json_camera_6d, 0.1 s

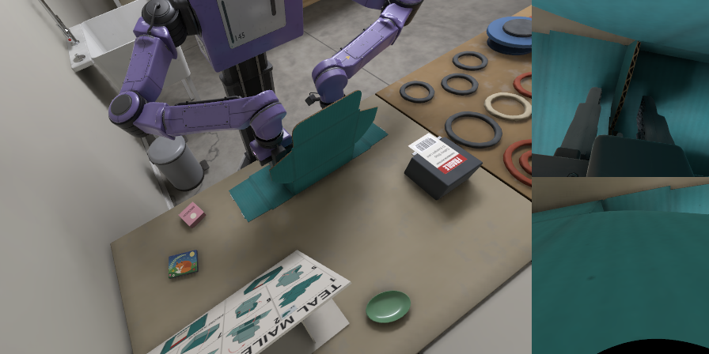R 28 -26 714, 15 54 83, -84 51 -18, 0. L 226 -106 784, 30 71 63, -85 51 -17, 38. Base. Camera 653, -15 -54 -83
{"right": {"position": [0.028, -0.026, 0.714], "rotation": [0.517, 0.672, -0.530, -0.843, 0.509, -0.176], "gripper": 0.000}, "left": {"position": [0.226, -0.106, 0.784], "rotation": [0.443, 0.483, -0.755, -0.845, 0.506, -0.173], "gripper": 0.038}, "base": [0.000, 0.000, 0.000]}

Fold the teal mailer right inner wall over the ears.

{"right": {"position": [0.029, -0.024, 0.716], "rotation": [0.516, 0.673, -0.529, -0.843, 0.508, -0.176], "gripper": 0.000}, "left": {"position": [0.221, -0.111, 0.792], "rotation": [0.445, 0.483, -0.754, -0.844, 0.508, -0.173], "gripper": 0.030}, "base": [0.000, 0.000, 0.000]}
